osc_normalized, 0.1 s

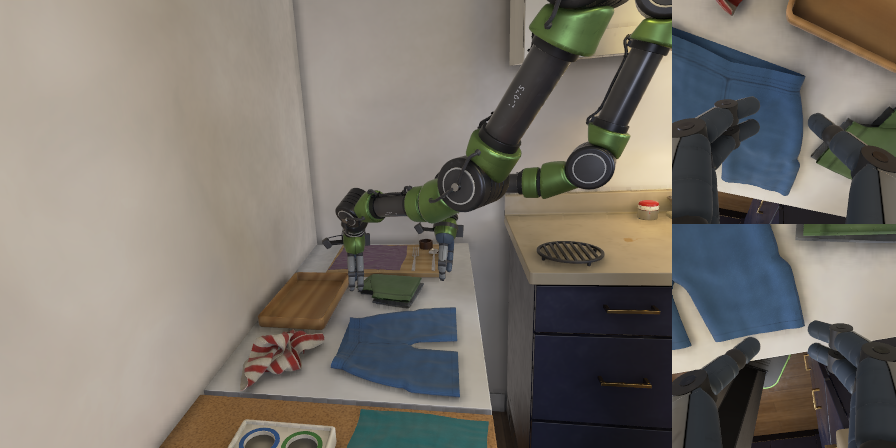R 511 -43 139, 6 3 -100, 45 -89 0, 44, tips 0 -31 145, 12 30 147, -12 30 147. L 668 147 139, 4 3 -100, 72 -69 1, 44, tips 0 31 145, 12 -30 147, -12 -30 147. Base. Camera -167 997 644, 70 -66 -27, -71 -70 -9

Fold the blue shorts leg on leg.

[0.000, 0.000, -0.043, 0.000, 0.000, 0.000, 0.30, 0.000, 0.000, 0.000, 0.000, 0.000, 0.000, 0.000, 0.000, 0.000, 0.000, 0.000, -0.037, 0.000, 0.000, 0.000, 0.29, 0.000, 0.000, 0.000, 0.000, 0.000, 0.000, 0.000, 0.000, 0.000, 0.000, 0.000, 0.000]
